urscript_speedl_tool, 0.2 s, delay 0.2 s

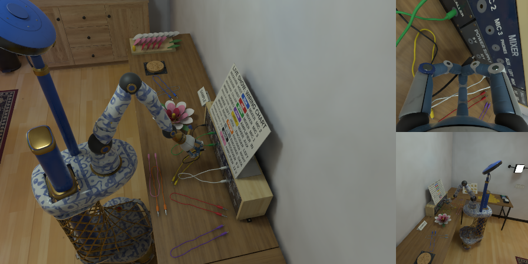R 75 1301 1047, 63 76 14, 54 -31 -78, 0, tips 0 -9 133, 5 3 130, -7 7 134. Base. Camera 1430, 4 74 67, 100 -5 0

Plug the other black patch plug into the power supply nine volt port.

speedl(in_tool([-0.017, -0.014, 0.154, -0.01, -0.02, 0.01]), a=5)
rq_move(255)
set_thumb([0.000, 0.000, 0.000])
set_index([0.000, 0.000, 0.000])
set_middle([0.000, 0.000, 0.000])
set_base([0.000, 0.000, 0.00])
